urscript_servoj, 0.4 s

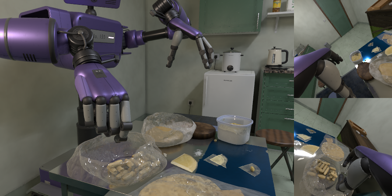R joints 13 87 -11 128 48 -76 74, 630 -645 825, 1 0 -100, 87 -50 1, 22, tips 29 48 196, 30 116 198, 10 76 130, -17 70 116, -37 68 104. L joints 105 13 -80 104 63 -99 87, 714 -53 1031, 0 0 -100, -100 0 0, 168, tips 26 19 216, 37 -182 218, 7 -183 219, -22 -184 213, -49 -181 180. Torso joints 343. Camera 1003 -1199 1090, -41 89 -20, 91 41 0
servoj([0.2241, 1.5126, -0.1991, 2.2400, 0.8401, -1.3181, 1.2971]) # right
rq_move(222) # right
set_thumb([0.029, 0.048, 0.196]) # right
set_index([0.030, 0.116, 0.198]) # right
set_middle([0.010, 0.076, 0.130]) # right
set_ring([-0.017, 0.070, 0.116]) # right
set_little([-0.037, 0.068, 0.104]) # right
servoj([1.8285, 0.2201, -1.4012, 1.8236, 1.0969, -1.7339, 1.5219]) # left
rq_move(0) # left
set_thumb([0.026, 0.019, 0.216]) # left
set_index([0.037, -0.182, 0.218]) # left
set_middle([0.007, -0.183, 0.219]) # left
set_ring([-0.022, -0.184, 0.213]) # left
set_little([-0.049, -0.181, 0.180]) # left
set_torso([0.343])

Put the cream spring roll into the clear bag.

servoj([0.3328, 1.5238, -0.1709, 2.2424, 0.9547, -1.4067, 1.2344]) # right
rq_move(218) # right
set_thumb([0.029, 0.046, 0.196]) # right
set_index([0.029, 0.118, 0.197]) # right
set_middle([0.011, 0.076, 0.130]) # right
servoj([1.8290, 0.2207, -1.4007, 1.8252, 1.0963, -1.7340, 1.5231]) # left
